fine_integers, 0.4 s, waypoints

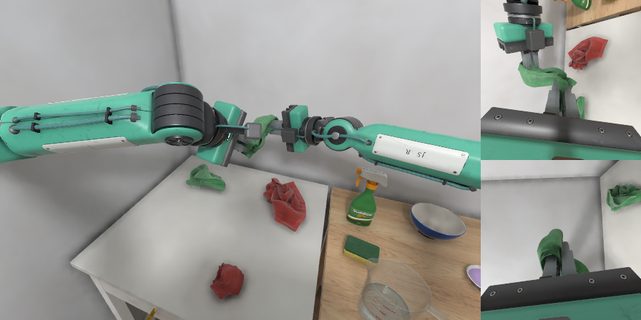R 728 73 1146, 46 87 -20, 2 -23 -97, 4. L 584 103 1159, 73 -34 -59, -54 24 -81, 5. Base. Head 12 32. Camera 143 20 1403, 83 18 -53, 21 -98 0
72753,7310,114576,-17615,3199,-4377,440,58403,10255,115933,-13209,20494,-10386,541,0,0,0,2100,5587

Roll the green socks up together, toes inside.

72557,7268,114576,-16450,5387,-2010,459,58374,9431,115933,-13219,20460,-10418,486,12,-4,-2,2100,5594
